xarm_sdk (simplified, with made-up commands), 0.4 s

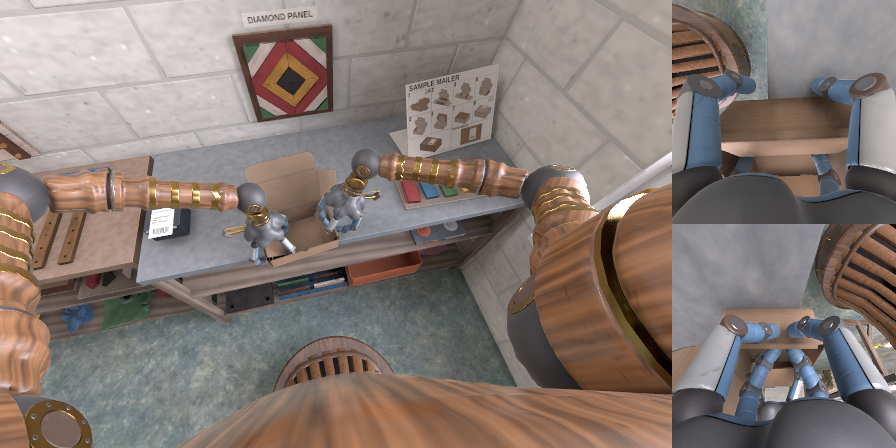R 556 -109 891, -5 35 -94, -79 57 25, 24, tips 0 -22 176, 21 -2 176, -3 21 175, -21 3 175. L 553 106 840, 1 -1 -100, 66 75 0, 107, tips 0 64 179, 64 0 179, -1 -62 178, -64 -2 179. Base. Camera 100 -16 1693, 49 -11 -86, -22 -97 0
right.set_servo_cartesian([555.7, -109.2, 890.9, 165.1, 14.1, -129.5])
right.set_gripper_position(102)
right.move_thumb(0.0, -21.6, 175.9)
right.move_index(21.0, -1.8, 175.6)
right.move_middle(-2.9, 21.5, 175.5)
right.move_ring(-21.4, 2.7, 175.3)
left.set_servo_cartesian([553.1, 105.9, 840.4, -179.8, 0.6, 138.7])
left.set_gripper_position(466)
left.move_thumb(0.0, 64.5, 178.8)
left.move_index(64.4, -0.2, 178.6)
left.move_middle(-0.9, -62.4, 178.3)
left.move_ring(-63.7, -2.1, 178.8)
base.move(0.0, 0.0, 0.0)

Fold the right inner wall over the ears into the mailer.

right.set_servo_cartesian([556.6, -107.3, 867.0, 176.9, 3.3, -127.8])
right.set_gripper_position(34)
right.move_thumb(0.0, -17.0, 173.7)
right.move_index(12.4, -0.3, 171.6)
right.move_middle(-0.4, 13.1, 172.1)
right.move_ring(-13.0, 0.2, 171.9)
left.set_servo_cartesian([550.9, 111.0, 829.2, -181.4, -1.4, 139.1])
left.set_gripper_position(519)
left.move_thumb(0.0, 65.2, 178.8)
left.move_index(64.3, -0.2, 178.5)
left.move_middle(3.1, -73.4, 180.3)
left.move_ring(-61.6, 6.1, 178.8)
base.move(-0.2, -0.2, 0.0)
